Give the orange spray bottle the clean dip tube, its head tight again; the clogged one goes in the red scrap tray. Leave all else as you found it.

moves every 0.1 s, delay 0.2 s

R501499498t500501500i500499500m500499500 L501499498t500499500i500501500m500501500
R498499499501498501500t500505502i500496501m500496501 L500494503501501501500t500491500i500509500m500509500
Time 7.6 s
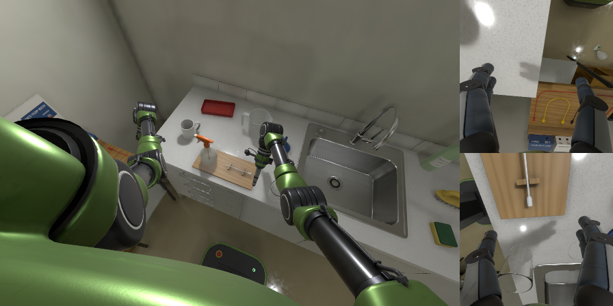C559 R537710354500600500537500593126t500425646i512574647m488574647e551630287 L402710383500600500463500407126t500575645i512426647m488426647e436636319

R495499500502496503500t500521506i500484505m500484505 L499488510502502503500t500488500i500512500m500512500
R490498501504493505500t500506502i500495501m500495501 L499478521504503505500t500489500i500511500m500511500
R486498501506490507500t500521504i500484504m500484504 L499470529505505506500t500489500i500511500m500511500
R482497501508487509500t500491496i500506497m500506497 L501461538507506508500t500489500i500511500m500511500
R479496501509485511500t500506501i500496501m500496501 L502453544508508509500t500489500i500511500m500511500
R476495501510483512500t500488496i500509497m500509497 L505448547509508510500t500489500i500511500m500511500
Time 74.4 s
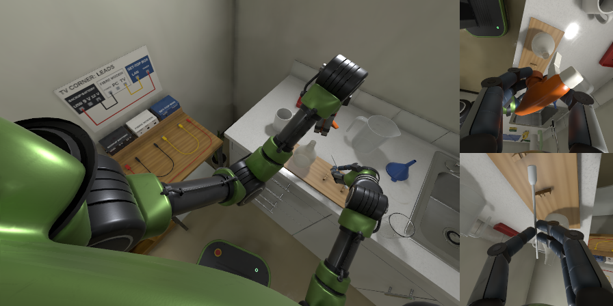C558 R602659330498575566412530463000t500491646i512508647m488507648e552655215 L577620349516599495544498590018t500518644i512486646m488480646e510627302

R485500499526511511500 L516517477
R485503500525511511500 L513519481
R486506500524510511500 L511521484
R486507500522509510500 L508523487
R487507500521509509500 L506523490
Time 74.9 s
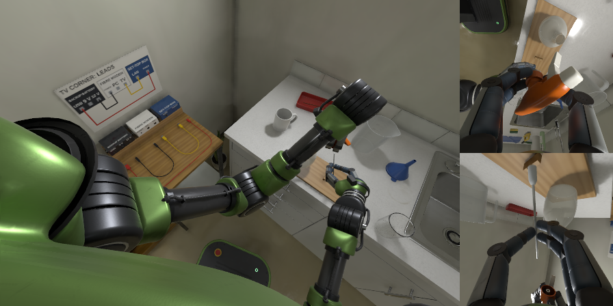C558 R597657331502545589403524490000t500491646i512508647m488507648e546652201 L586627339515599496544497590018t500518644i512486646m488480646e511630296

R488506500519508508500 L503522493
R490505500518508507500 L502521495
R491505500517507507500 L500519497
R491506500515506506500 L500518498
R492510500513505505500 L499516499
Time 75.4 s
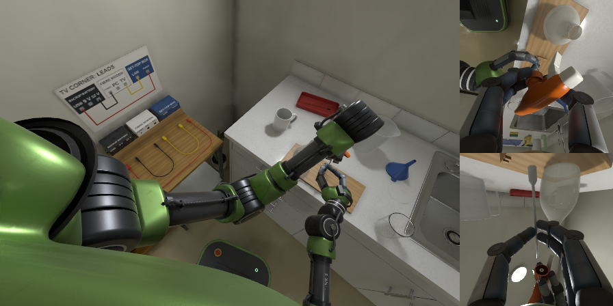C558 R592660331510517598401511508000t500491646i512508647m488507648e549650194 L589637335515599496544497590018t500518644i512486646m488480646e509633292

R493514500510504504500 L499513499
R496516500 L498511499
R497516500503501502500 L498510499
R499514499 L499508499
R499511499 L499506499
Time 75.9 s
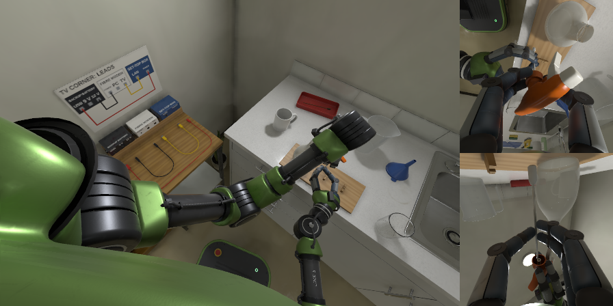C558 R590665331516501599401501516000t500491646i512508647m488507648e553651195 L589644335515599496544497590018t500518644i512486646m488480646e506636290

R499506499
hold
hold
hold
hold
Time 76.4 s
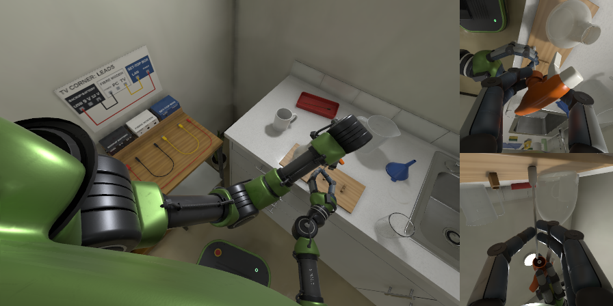C558 R590669332517500599401500517000t500491646i512508647m488507648e553651196 L589647334515599496544497590018t500518644i512486646m488480646e505637290

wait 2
L499500500
L500502500
hold
L501503499
Ri500495497 L500503499
L500504499
L499504499
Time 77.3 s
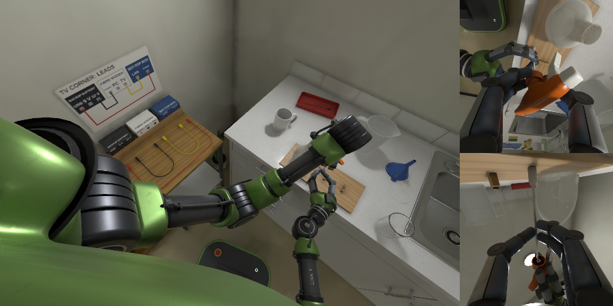C558 R590669332517500599401500517000t500491646i512508647m488507648e553651196 L589648335515599496544497590018t500518644i512486646m488480646e505637290

L498504499
L498505500
L498505500
hold
Lt500473487i500518492m500528488
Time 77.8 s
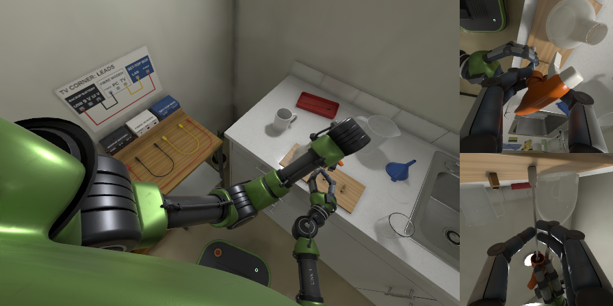C558 R590669332517500599401500517000t500491646i512508646m488507648e553651196 L590650334515599496544497590018t500518644i512486646m488480646e505637289

Lt500470484i500521490m500531486
R499501500 Lt500467481i500524488m500534484
Lt500465479i500525486m500535482
Li500525487
L499498499t500466480
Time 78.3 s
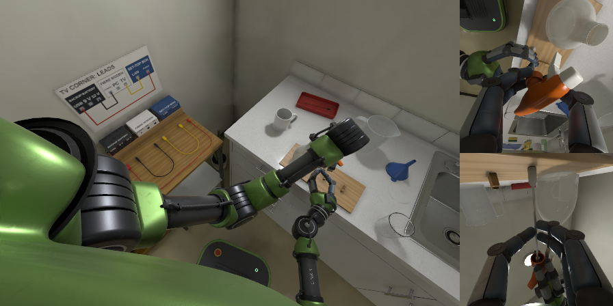C558 R590669332517500599401500517000t500491646i512508646m488507648e553651196 L590650335516599496544497590017t500517644i512486645m488480646e505637289

L499494499
L499491499
Ri500496499m500495498 L499489500t500470484i500521490m500532485
L499492499t500475489i500516493m500528488
Lt500476489m500527488
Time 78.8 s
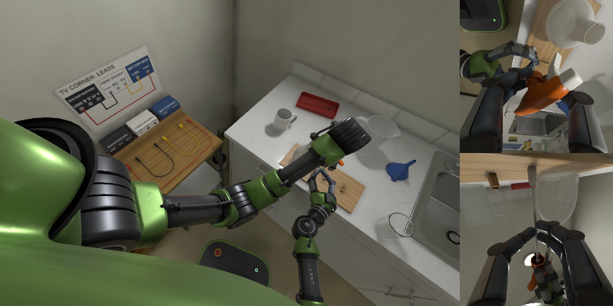C558 R590669332517500599401500517000t500491646i512508646m488507648e553651196 L590648335515599496544497590017t500517644i512486645m488480646e505637289

hold
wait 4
L498502500
L498504500
L498506499
L499505499
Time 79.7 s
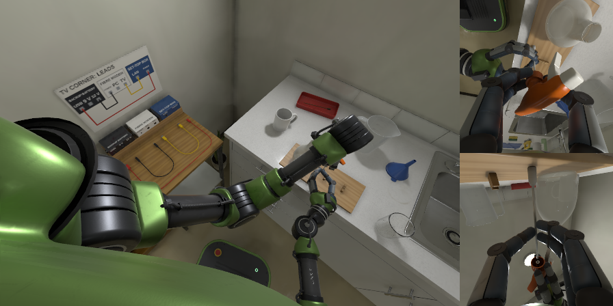C558 R590669332517500599401500517000t500491646i512508647m488507648e553651196 L590647335515599496544497590018t500518644i512486645m488480646e506636290

L499505499
L499505499
L498505499
L498504500
L498503500
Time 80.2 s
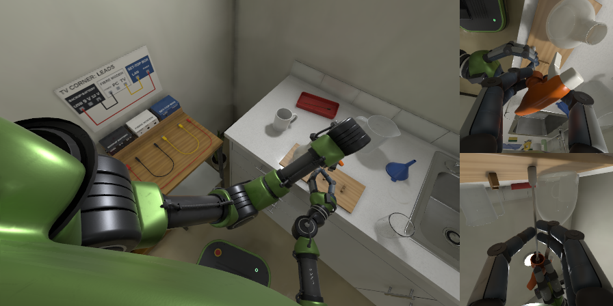C558 R590669332517500599401500517000t500491646i512508647m488507648e553651196 L590650334515599496544497590018t500518644i512486645m488480646e505637289

L499501500
hold
hold
hold
hold
L499502499
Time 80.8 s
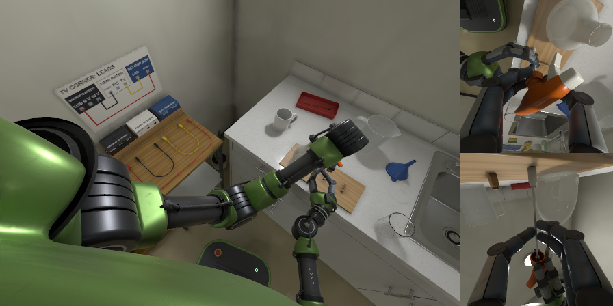C558 R590669332517500599401500517000t500491646i512508647m488507648e553651196 L590651335515599496544497590018t500518644i512486645m488480646e504637289

L499506499
L498509499
L498509500
L498508500t500473487i500517492m500528487
L499509500t500470484i500520490m500531485
L499509500t500466481i500523489m500534484
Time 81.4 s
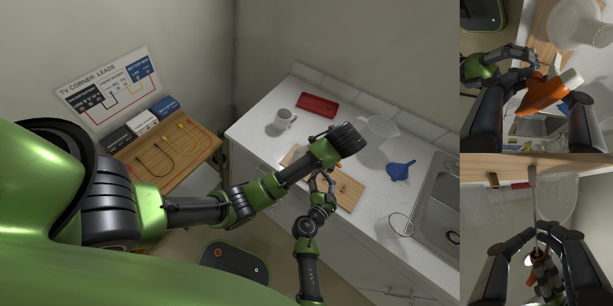C558 R590669332517500599401500517000t500490646i512508647m488507648e553651196 L590653335516599496544497590018t500518644i512486645m488480646e504638289

Lt500465479i500524488m500535482
Li500523488
hold
L498503499
L498498499
L499493500500500501500
L499488500
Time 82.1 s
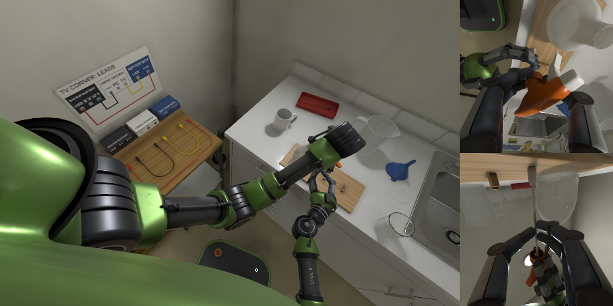C558 R590669332517500599401500517000t500490646i512508647m488507647e553651196 L590653335516599496544497590016t500517644i512487644m488480645e504638289

L499485500t500468482i500521490m500534483
L499484499
L499488498t500466480i500523489m500536482
L498491498i500523488
Rm500495498 L498495499m500536481
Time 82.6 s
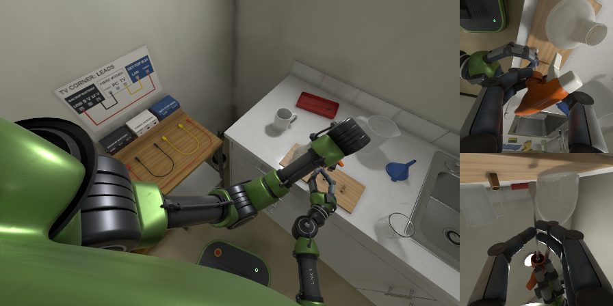C558 R590669331517500599401500517000t500492645i512506646m488506647e553651196 L590649335515599496544497590017t500517644i512487645m488480646e505637289

Rm500496498 Lt500470483i500520490m500534483
Lt500467481i500523489m500536481
hold
Lt500468482i500522489m500535482
Lt500473487i500517492m500531485
Lt500477490i500515494m500528487
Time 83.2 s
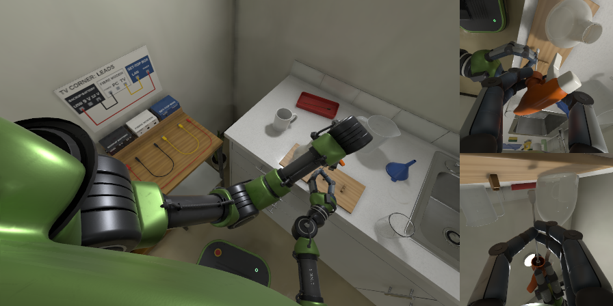C558 R590670331516500599401500516000t500494644i512505646m488504646e553651195 L590648335515599496544497590017t500516643i512487645m488479646e505636289

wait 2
Rt500497501i500504501m500503501 L499498499
R499499499t500476505i500525505m500525505 L499496499
R498499496t500457504i500547503m500543504 L498490500
R497499491t500452501i500550500m500548501 L498483501
R496499484t500461496i500538496m500540496 L498473502
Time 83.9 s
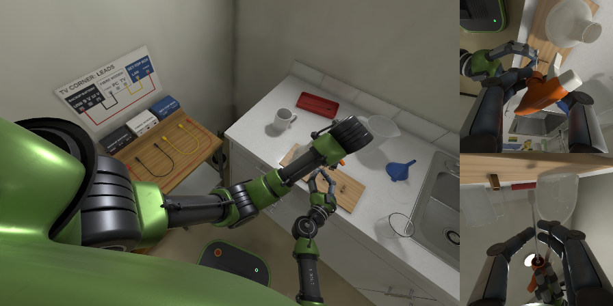C558 R590670331516500599401500516015t500483647i512516649m488514649e553651195 L590647334515599496544497590017t500517644i512486645m488480646e506636289

R495499480t500478496 L497464502
R492498477497501500500i500509498 L497454503
R489495479494501501500 L497447505
R487492489490502502500 L496443508
R487490501487502503500 L494444512
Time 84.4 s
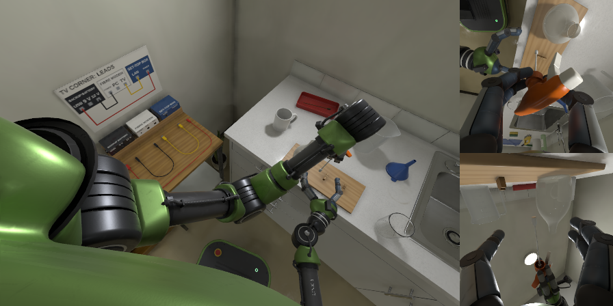C558 R588669324517502599401500517106t500438646i512561647m488561647e553649190 L589634336515599496544497590018t500517644i512486645m488480646e510632292

R487490512485502503500 L490452520499500500500
R487490516484502503500 L487462528
R487491517485502503500 L485476533
R487490517485502503500 L484486534499500501500
R488491515486501503500 L486494530
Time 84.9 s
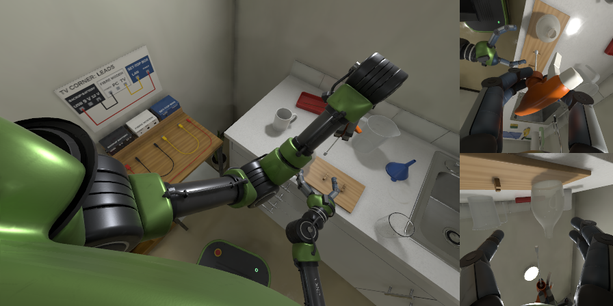C558 R583666326520522595402500520108t500437645i512562647m488562647e557649189 L586613344515599495544498590018t500517644i512486645m488480646e517621300

R489492514487501503500 L488498526499500500500
R491493512489501502500 L490500520
R491493511491501502500 L492500515
R493494509492501502500 L494500509
R494495508493501501500
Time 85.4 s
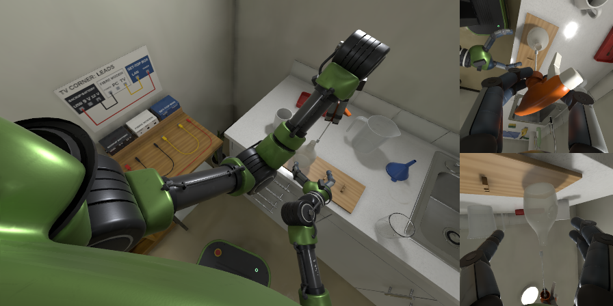C558 R579663332521541589403500522108t500437645i512562647m488562647e559652200 L581611355515599493544499590018t500517644i512486645m488480646e516618308

R495496506494501501500 L498500500500500500500
R495496504495501501500 L499499499
R496497502
hold
hold
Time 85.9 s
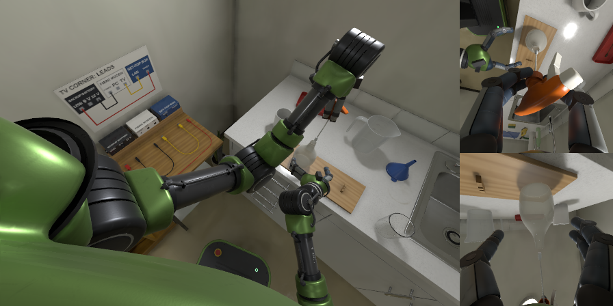C558 R577662335521550584403500524108t500437645i512562647m488562647e558654208 L581611357515599493545499590018t500517644i512486645m488480646e515618309

hold
hold
hold
R500500500
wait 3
R500501502 L498500499
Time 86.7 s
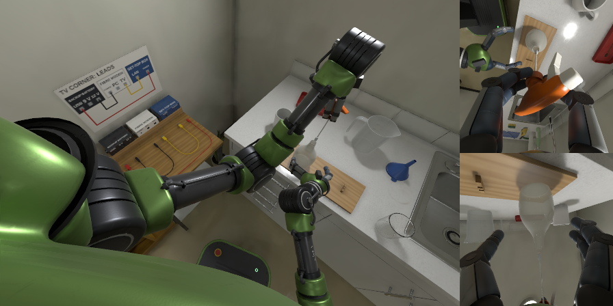C558 R577662336521550584403500524108t500437645i512562647m488562647e558654209 L581611357515599493545499590018t500517644i512486645m488480646e515618309

R500503505 L498501498500500501500
R501505509
R502507513 L498502498
R503509516 L498505499
R504510519 L498510499
R504511519500499500500 L498512499
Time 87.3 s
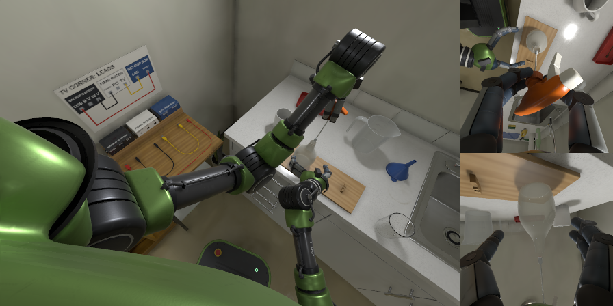C558 R578664339521550584403500524108t500437645i512562647m488562647e558655212 L580612357514599493545500590018t500517644i512486645m488480646e515618309

R503510519 L498512499
R503510518 L499512499
R503509517 L499513499
R503508515 L499515499
R502507513 L499514499
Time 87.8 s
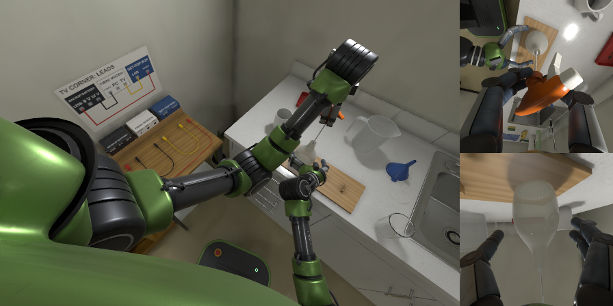C558 R580669348520550584403500523108t500437645i512562647m488562647e557655219 L580617357514599493545500590018t500517644i512486645m488480646e514621308

R502506511 L499510499
R501505509
R501504507 L498501499
R501503506
hold
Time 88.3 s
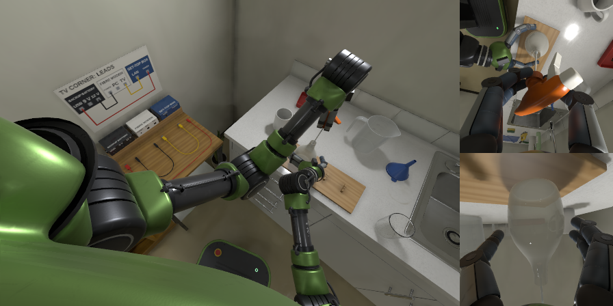C558 R581672353520550584403500523108t500437645i512562647m488562647e556656224 L580622356514599493545500590018t500517644i512486645m488480646e512623306

hold
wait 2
Rt500509500i500492500m500492500
Rt500512500i500488500m500488500
Rt500512500m500488500
Rt500512500i500489500m500488500
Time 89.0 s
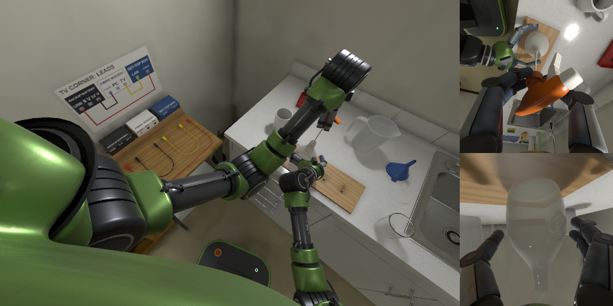C558 R582673354520550584403500523106t500438645i512561647m488561647e556656226 L580622357514599493545500590018t500517644i512486645m488480646e512623306

Rt500512500i500488500m500488500
Rt500501500i500499500m500499500
Rt500507500i500495500m500496500
Rt500514499i500490500m500491500
Rt500520499i500485500m500486500
hold
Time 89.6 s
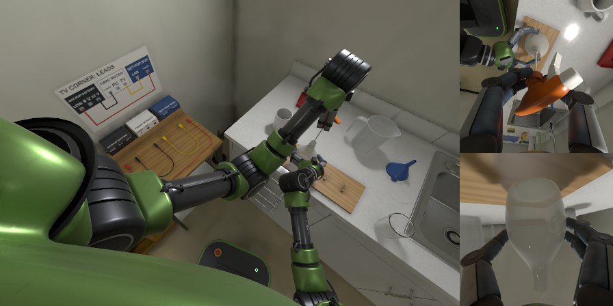C558 R582673354520550584403500523082t500450645i512550647m488548647e556656226 L580622357514599493545500590018t500517644i512486645m488480646e512623306

Rt500520498i500482499m500484499
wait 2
L499502499500496500500
L498505499500491500500
L498509498500484500500
L498512498500479500500
L498515498500474500500
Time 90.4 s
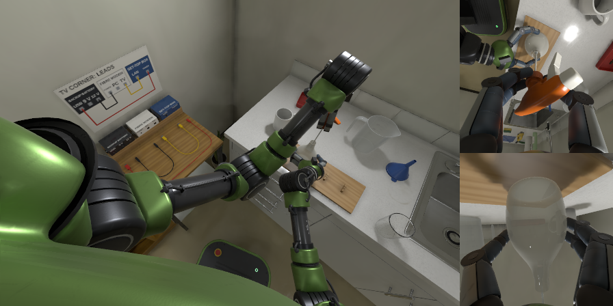C558 R582673354520550584403500523080t500452645i512550647m488548647e556656225 L580623357514599494539500592018t500517644i512486645m488480646e512624306

L498518497500470501500
L498519497500469501500
L498519497500469501500t500474487i500516493m500530485
L499517498501471500500t500474488m500529486
L499516498501473500500t500476489i500514494m500528487
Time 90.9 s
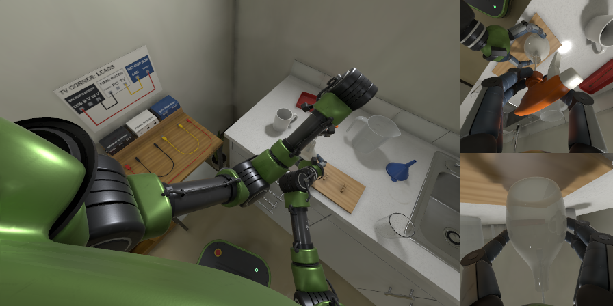C558 R582673354520550584403500523080t500452645i512550647m488548647e556656226 L580631356515599499499501600018t500517644i512486645m488480646e512626302

L499514498501475500500
L499513498500478500500
L498511498500480500500
L499510498500483500500
L499508498500486500500
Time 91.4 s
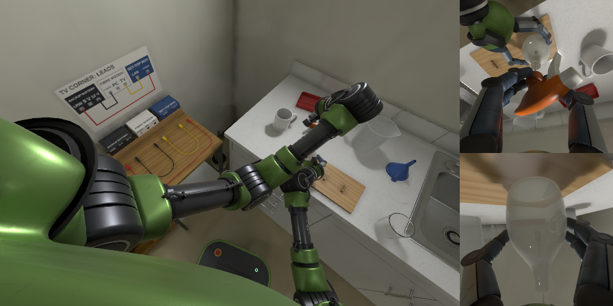C558 R582673354520550584403500523080t500452645i512550647m488548647e556656226 L580637356514599506462500592018t500517644i512486645m488480646e514626299

L499507498500488501500
L499505498500491500500
L499503499500493500500
L499501499500496500500
hold
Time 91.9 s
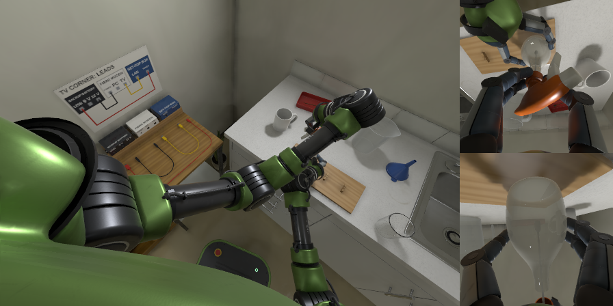C558 R582673354520550584403500523080t500452645i512550647m488548647e556656226 L580641355512599508445500583018t500517644i512486645m488480646e515625299

hold
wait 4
L498503499
L498507499
L498511499
L498512499
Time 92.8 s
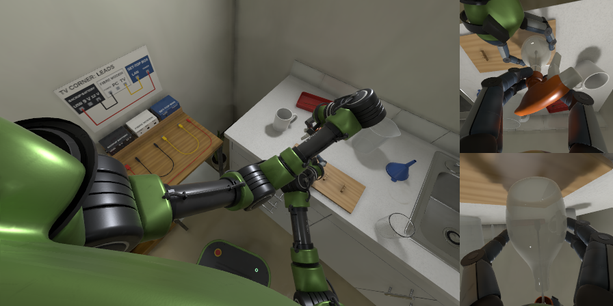C558 R582673354520550584403500523080t500452645i512550647m488548647e556656226 L580641355512599508442500582018t500517644i512486645m488480646e515624299

L498511499500499499500
L499510499500498499500
L499509499500496500500
L499508499500495500500
L499507499500495500500
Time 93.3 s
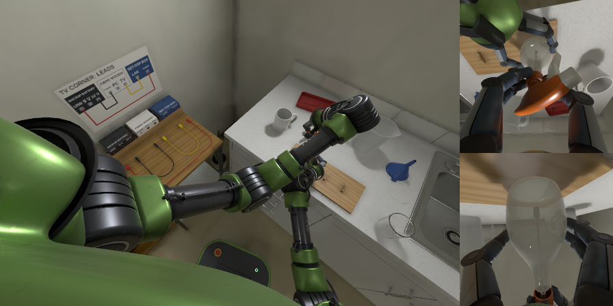C558 R582673354520550584403500523080t500452645i512550647m488548647e556656226 L580647355512599508442500581018t500517644i512486645m488480646e514626298

L499506499500495500500
L499504499
hold
hold
hold
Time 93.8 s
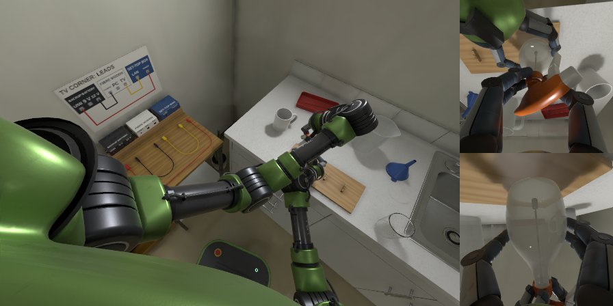C558 R582673354520550584403500523080t500452645i512550647m488548647e556656226 L580650355511599509436500577018t500517644i512486645m488480646e514626298

hold
Lt500474487i500515493m500530485
Lt500470484i500518491m500533483
Lt500467481i500521490m500535481
Lt500471485i500517492m500532484
Lt500476489i500513495m500528487
hold
R499499500500499500500 L498500499500501500500
R500499500500494500500 L498500500500507500500t500474488i500515494m500530486
R500499499500487500500 L498499500500515500500t500470485i500518492m500532484
R501499499500480500500 L499499501500524500500t500467481i500521490m500535481
R502498499500475500500 L499498502500530500500t500466480i500522489m500536480
R503498499500471500500 L499498502500536500500t500470484i500518492m500533483
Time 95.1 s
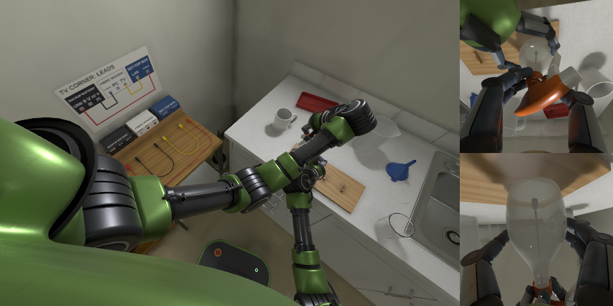C558 R582673354515550585401500517080t500452645i512550647m488548647e556656224 L580650355512599508442500581017t500517644i512486645m488480646e513627297

R503497499500469500500 L500497502500539500500t500475488i500514494m500529486
R504497499500468500500 L500497503501540499500t500473487i500516493m500531485
R504496500500468500500 L500496503501539499500
R504496501500467499500 L500497502501540499500t500476489i500513494m500528486
R503496502501467499500 L500497502500540500500t500472486i500516493m500531485
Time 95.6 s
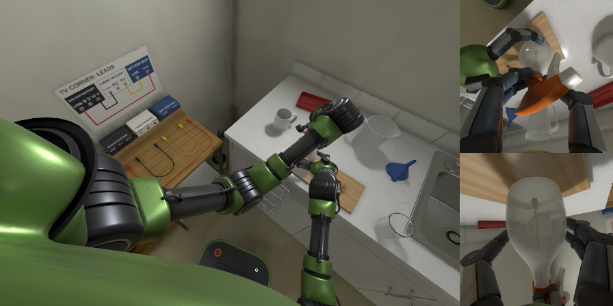C558 R582672354478551583403499475080t500452645i512550646m488548647e555656221 L580650356514599501489501599017t500517644i512486645m488480646e507632298

R502496502501467500500 L500497502500539500500t500468483i500519491m500534482
R502496502501469500500 L500497502500536500500t500465479i500522489m500536480
R501496501500473500500 L500497501501532499500t500465480
R500497501500477500500 L500498500501527499500
R499497500500484500500 L500498499500518499500t500467481i500521490m500536481
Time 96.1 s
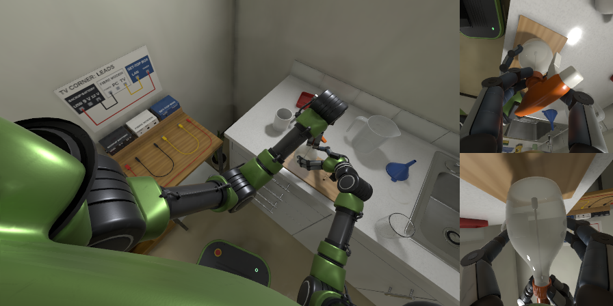C558 R583671355443550565425499434080t500452645i512550646m488548647e560655232 L581649357512599493546500589017t500517644i512487645m488480646e503633300

L499499499500509500500t500472486i500517493m500532484
L499499499500503500500t500476489i500513495m500529487
hold
hold
Rt500517499i500485499m500487499 Lt500474487i500515493m500530485
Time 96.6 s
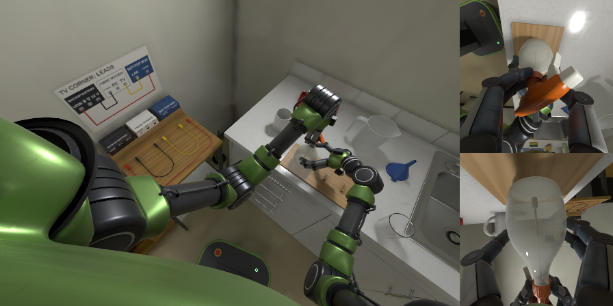C558 R583671355430550551441499419080t500452645i512550646m488548647e566654239 L581648357510599491567500574017t500517644i512487645m488480646e502633302

Rt500507500i500494500m500495500 L498500500
Rt500499500i500501500m500501500 Lt500470485i500518492m500533484
Rt500498500i500502500m500502500 Lt500474488i500514494m500530486
Rt500497500i500503500m500503500 Lt500476489i500513495m500528487
Rt500497500i500504500m500504500
Rt500489500i500510500m500510500
Rt500488500i500510500m500511500
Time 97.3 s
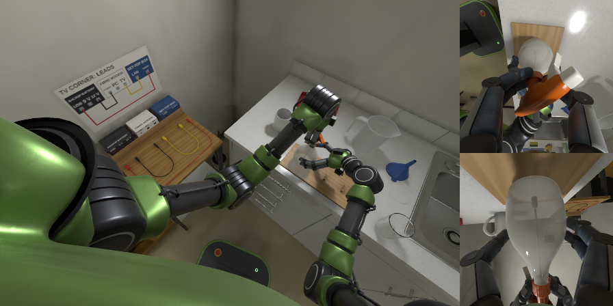C558 R583671355430550551441499419085t500449645i512552646m488550646e566654239 L581648357510599491567500574017t500517644i512487645m488480646e502633302

Ri500506500m500509500
Rt500496500i500502500
hold
hold
hold
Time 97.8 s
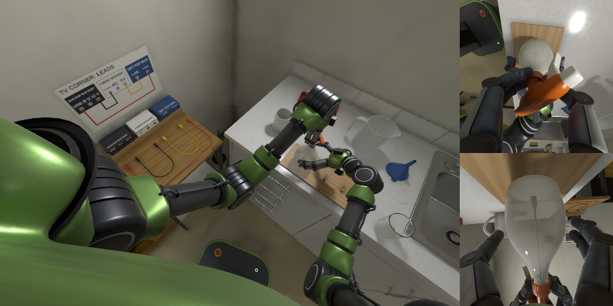C558 R583671355430550551441499419108t500437645i512562647m488562647e566654239 L581648357510599491567500574017t500517644i512487645m488480646e502633302

R498500499500505500500 L499499499500494500500
R498500498500511500500 L498499499500486500500
R497500497500518500500 L497499498500477500500
R497499496500524500500 L496498497500471500500
R496499496500528500500 L497498497500466500500
R495499496500531499500 L497498497500463500500t500473487i500515493m500530485
R495499497501532499500 L498499497500461500500t500470484i500518491m500532483
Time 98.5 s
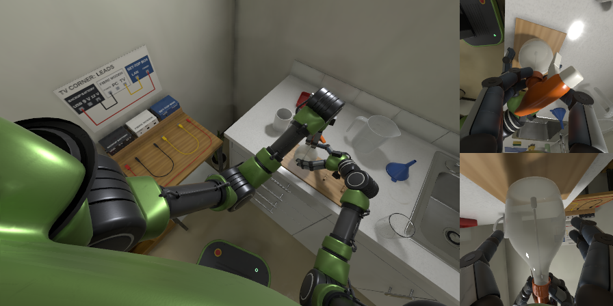C558 R583671354440551562427499431108t500437645i512562647m488562647e561655233 L580649357512599493549500587017t500517644i512487645m488480646e503634300

R495498498501533499500 L498499497501460500500t500467481i500521490m500535481
R495498498501533500500 L498499497501460500500t500465479i500522489m500536480
R495498499501534499500 L498498497501460500500
R496498499501533499500 L498499497500461500500t500466480
R497497500502532499500 L499499497500463500500
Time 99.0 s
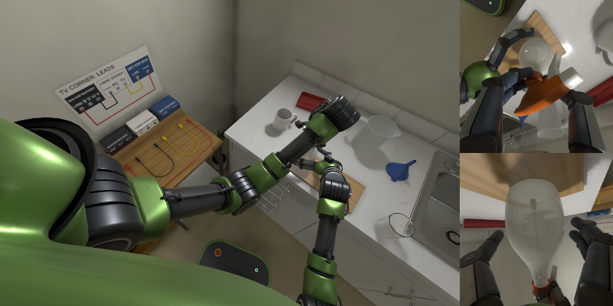C558 R582671354475551582404499471108t500437645i512562647m488562647e555656221 L580648356514599501493500600017t500517644i512487645m488480646e507632298

R497497500502528499500 L499498497500467500500
R497498500501524499500 L499499497500471501500
R497498500500517499500 L499498498500480501500t500468483i500519491m500535482
R498498500500509500500 L499499498500489501500t500473487i500515494m500531485
L499498499500496500500t500476489i500513495m500529486
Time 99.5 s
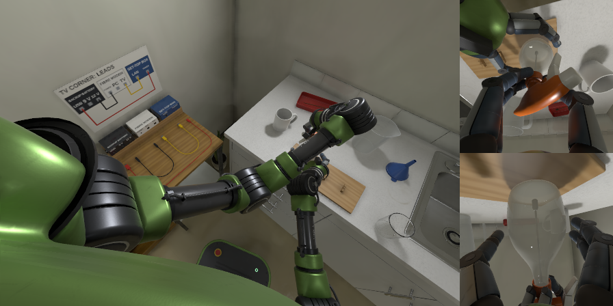C558 R582671354513550586401500515108t500437645i512562647m488562647e556656223 L580648355512599508444500583017t500517644i512487645m488480646e513627298

R499499499
hold
Rt500502501i500499500m500499500
R498500500t500511501i500491500m500491500
R497500501t500513500i500488500m500488500
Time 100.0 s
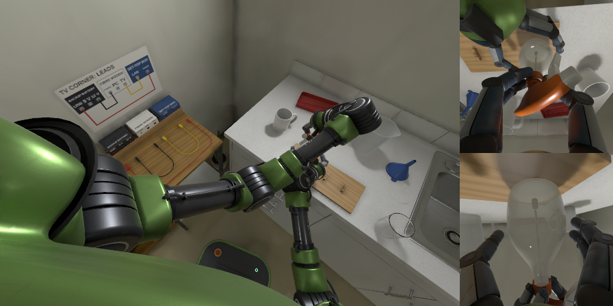C558 R582671354520550584403500523108t500437645i512562647m488562647e556656225 L580648355510599509436499577017t500517644i512487645m488480646e515625298

Rt500511500i500488500m500488500
Rt500511500i500488500m500488500
Rt500501500i500494500m500488500
Rt500501500i500499500m500501500
R499499499500496500500t500509500i500494500m500497500 L498499499500505500500
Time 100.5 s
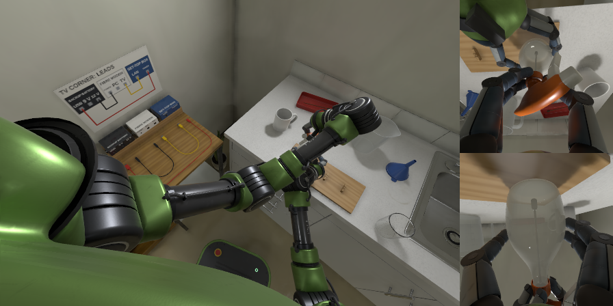C558 R581671354520550584403500523083t500449646i512551646m488548647e556656226 L580648355510599509436499577017t500517644i512487645m488480646e515625298

R500499499500490500500t500517499i500489500m500493500 L498500500500512500500
R501500498499483500500t500521499i500485500m500487500 L498500501500521499500
R501499498500477499500 L499499501500528499500
R502499498500473499500t500520498i500482499m500485499 L499499502500533499500
R502499498500470499500 L499499502500537499500
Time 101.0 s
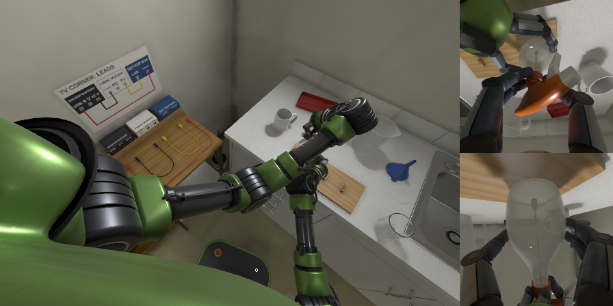C558 R581671354509551586401500510081t500451645i512550646m488547647e556656223 L580648355512599507448500586017t500517644i512487645m488480646e513627298

R503499499500468500500m500486499 L499499502500539499500
R504499500500467499500 L499499503500540499500t500473487i500515493m500530485
R504498500501467499500 L500499503500540499500t500475489i500513495m500528487
R504499501501467499500 L500499503500540499500t500474487i500515493m500530485
R503498501501468499500 L500499502500540499500t500473487
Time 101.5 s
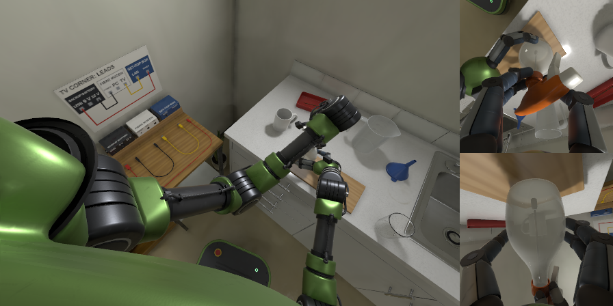C558 R582671354470551580406499466080t500451645i512550646m488546647e555656221 L580649356514599499502501600017t500517644i512487645m488480646e507632298

R502498501501469499500 L501498502500538499500t500472486i500516493m500531485
R502498501501472499500 L500498501500534500500t500468482i500519491m500534482
R501498501501475499500 L500498501500529500500t500465479i500522489m500536480
R500498501501481499500 L500499501500522499500
L500499500500513499500t500466480
